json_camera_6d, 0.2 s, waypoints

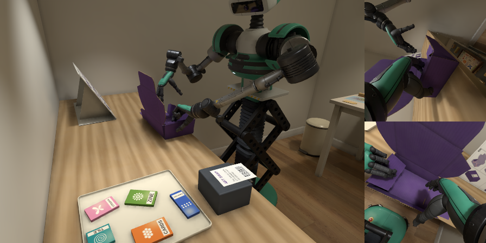R -59 -126 1166, 34 89 32, -84 43 -31, 96, tips 15 -12 123, 21 106 124, 4 107 125, -13 107 121, -28 103 103. L -26 14 1022, -63 67 40, 24 65 -72, 54, tips 15 -14 124, 24 -87 125, 6 -79 125, -10 -39 64, -22 -40 59. Base. Camera 475, 1 -92 -39
{"right": {"position": [-0.059, -0.126, 1.166], "rotation": [0.414, 0.160, -0.896, -0.845, 0.434, -0.313], "gripper": 0.096, "thumb": [0.015, -0.012, 0.123], "index": [0.021, 0.106, 0.124], "middle": [0.004, 0.107, 0.125], "ring": [-0.013, 0.107, 0.121], "little": [-0.028, 0.103, 0.103]}, "left": {"position": [-0.026, 0.014, 1.022], "rotation": [0.741, 0.354, 0.571, 0.243, 0.651, -0.719], "gripper": 0.054, "thumb": [0.015, -0.014, 0.124], "index": [0.024, -0.087, 0.125], "middle": [0.006, -0.079, 0.125], "ring": [-0.010, -0.039, 0.064], "little": [-0.022, -0.040, 0.059]}, "base": [0.000, 0.000, 0.000]}

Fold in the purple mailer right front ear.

{"right": {"position": [-0.110, -0.142, 1.200], "rotation": [0.326, -0.092, -0.941, -0.882, 0.328, -0.338], "gripper": 0.096, "thumb": [0.016, -0.012, 0.124], "index": [0.021, 0.106, 0.124], "middle": [0.005, 0.108, 0.125], "ring": [-0.012, 0.108, 0.121], "little": [-0.028, 0.104, 0.103]}, "left": {"position": [-0.026, 0.015, 1.022], "rotation": [0.738, 0.359, 0.571, 0.247, 0.644, -0.724], "gripper": 0.053, "thumb": [0.015, -0.014, 0.124], "index": [0.024, -0.085, 0.125], "middle": [0.007, -0.079, 0.125], "ring": [-0.010, -0.040, 0.065], "little": [-0.021, -0.039, 0.060]}, "base": [0.000, 0.000, 0.000]}
